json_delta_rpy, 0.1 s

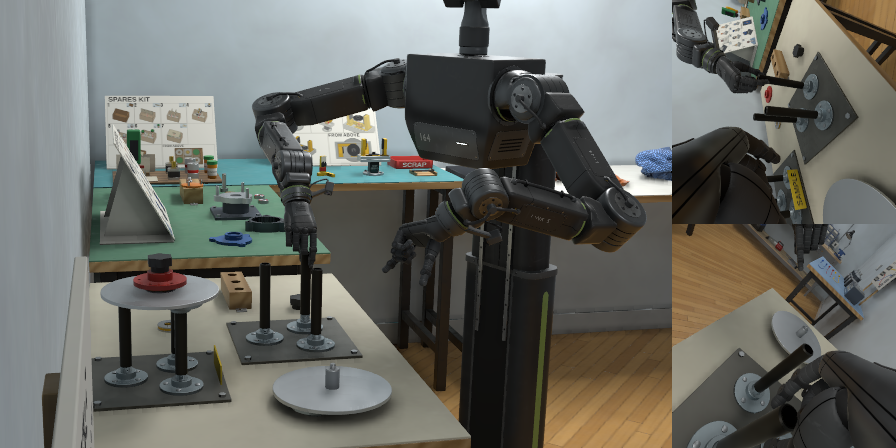R 463 -38 156, 0 0 -100, 42 91 0, 14, tips 8 20 104, 19 56 106, 5 37 59, -8 35 52, -18 34 47. L 481 285 201, 57 0 -82, 0 100 0, 61, tips 13 11 103, 13 -89 104, 5 -37 63, -8 -34 56, -18 -33 50. Base. Camera 1575 1510 649, -59 -78 -21, -80 60 2

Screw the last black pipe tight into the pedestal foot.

{"right": {"position": {"x": 0.2, "y": -0.2, "z": -0.6}, "grip": 0.04, "thumb": {"thumb_x": 0.3, "thumb_y": 2.5, "thumb_z": 0.3}, "index": {"index_x": -0.5, "index_y": -1.3, "index_z": 0.3}}, "left": {"grip": 0.76}}
